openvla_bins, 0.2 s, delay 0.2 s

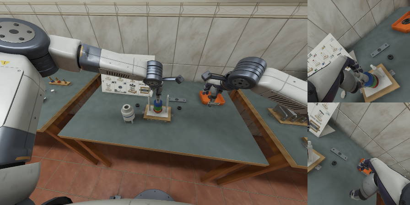R 274 -21 517, 0 71 70, 13 -70 71, 74, tips 15 4 124, 24 91 125, 6 95 125, -10 40 66, -22 39 60. L 25 -36 579, 0 71 70, -13 70 -71, 20, tips 15 -27 124, 24 -62 126, 6 -61 125, -10 -43 56, -22 -42 51. Base. Head 3 45. Camera 542, 0 -71 -70

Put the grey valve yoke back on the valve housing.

128 128 128 128 128 128 138 128 131 128 128 127 128 128 127 128 128 128 128 128 128 128 128 128 128 128 128 128 107 128 126 128 128 129 128 128 128 128 128 128 129 128 128 130 128 128 128 128 128
